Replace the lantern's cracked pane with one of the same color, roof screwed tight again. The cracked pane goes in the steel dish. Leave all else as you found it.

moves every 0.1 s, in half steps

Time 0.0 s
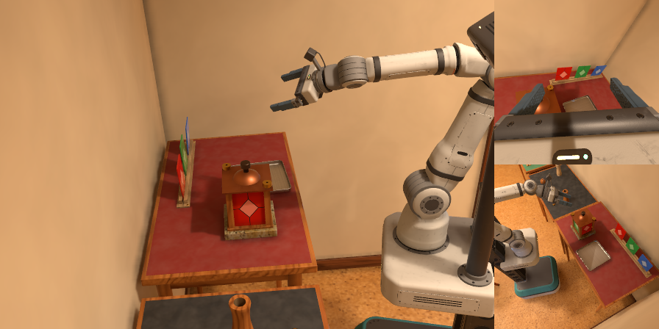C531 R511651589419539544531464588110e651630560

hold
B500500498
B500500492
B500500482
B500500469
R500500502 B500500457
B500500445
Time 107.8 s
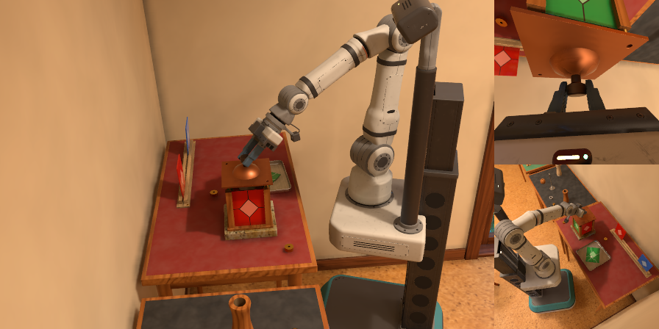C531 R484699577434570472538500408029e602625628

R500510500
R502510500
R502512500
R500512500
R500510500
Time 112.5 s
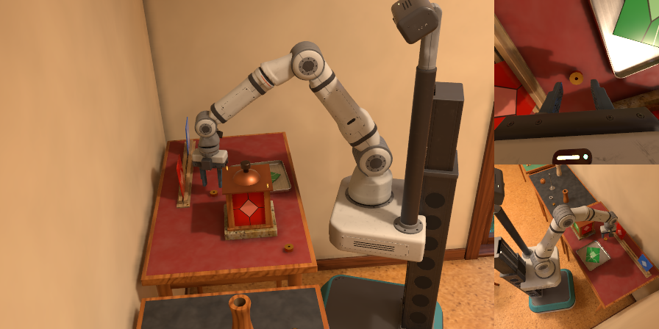C531 R455746619500600500597500476046e534639621

R500540500
R500540500
R502532500
R502526500
R500514500
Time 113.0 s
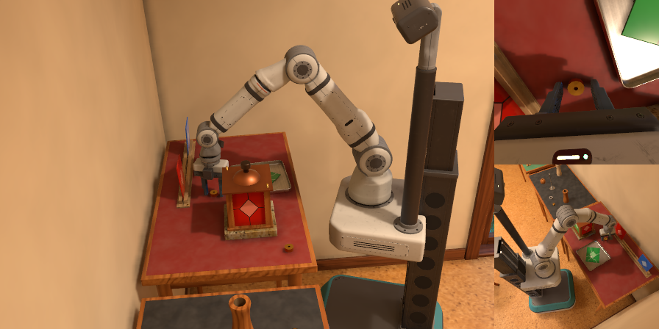C531 R455755619500600500597500476046e530642621

R500506500
hold
R502500500500500500474
R500498500
hold
hold
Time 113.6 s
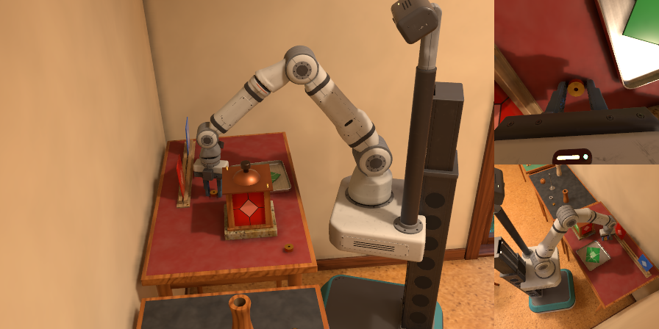C531 R455755619500600500597500476029e530642621

hold
hold
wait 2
R500482500
R500462500500498500500
R501440494500486500500
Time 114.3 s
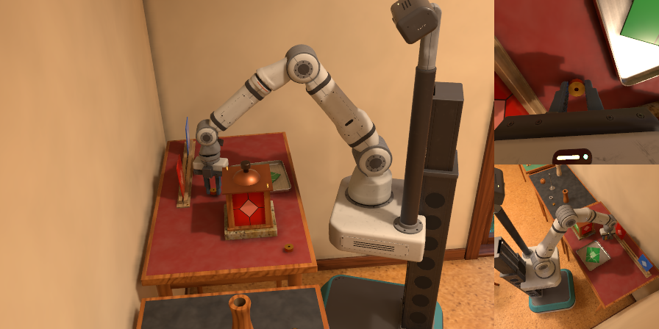C531 R455751619500600500597500477026e532641621

R504426487500468500500
R506410475502436500500
R511398464502408500500
R518392459500392500500
R524392460500388500500
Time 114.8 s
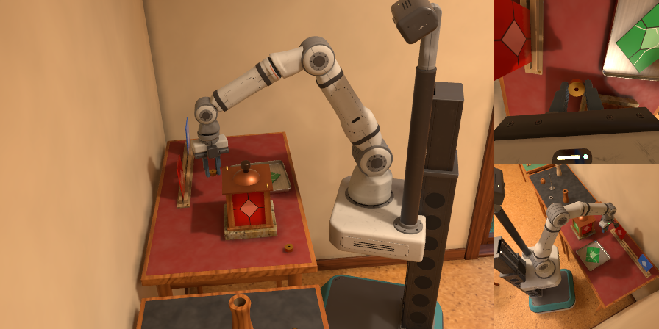C531 R457727612500600500592500539026e543634619

R530392459500388500500
R536398454502390500500
R543418437500394500500
R547444424500406498500
R539480435500432498500
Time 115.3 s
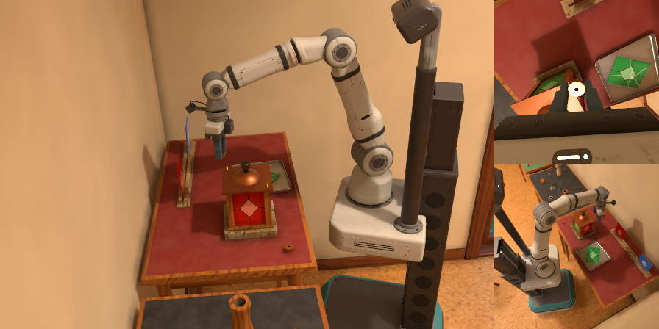C531 R468704597500600500520500598026e557629616

R524508458500460500500
R511518480500482500500
R503516493
hold
hold
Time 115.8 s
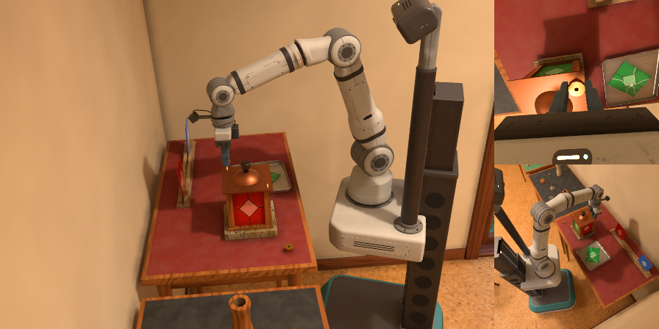C531 R471707591500600500501500600026e558628614

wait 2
R500500500
R500502500
R502506500
R500510500
R500510500
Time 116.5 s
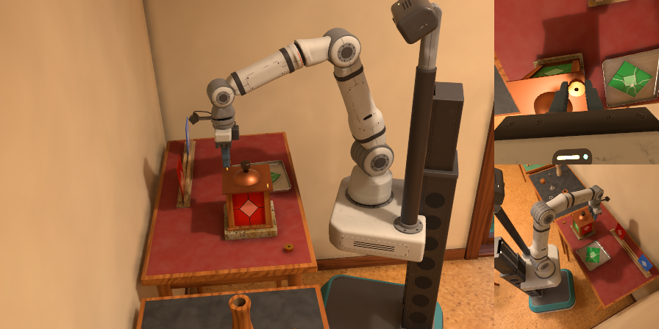C531 R471708591500600500502500600026e558629614

R500510500
R500510500
R500512500
R500512500
R500510500
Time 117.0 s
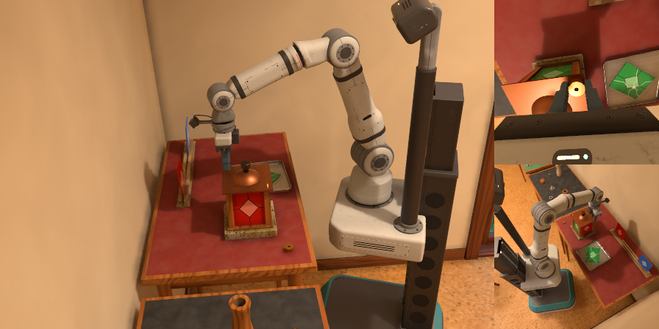C531 R471711591500600500502500600026e557629614

hold
R500502500
hold
hold
R500502500498548500500
R500504500498598500500
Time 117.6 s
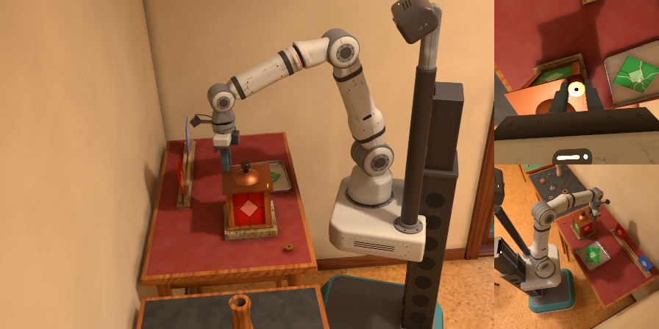C531 R471712592500600500524500597026e557629614

R500504500498620500500
R500502500498622500500
R500502500498622500500
R500502500498622498500
R500502500498622498500
